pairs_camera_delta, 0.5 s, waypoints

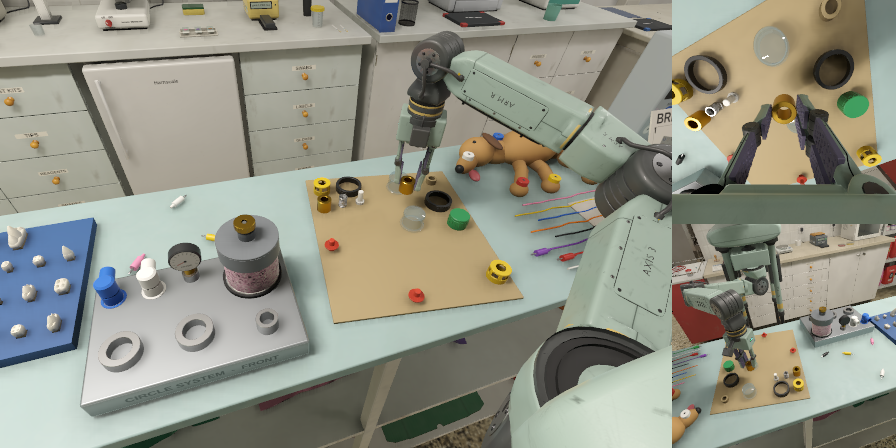R 155 -101 781, -6 72 69, 97 20 -13, 31. Base. Camera 558, 5 -72 -69

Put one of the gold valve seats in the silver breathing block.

position x=-81 y=+96 z=-147 rotation rx=-0.1 ry=+0.0 rz=-0.1 grip=-2 | base forward=+0 left=+0 turn_left=+0.0
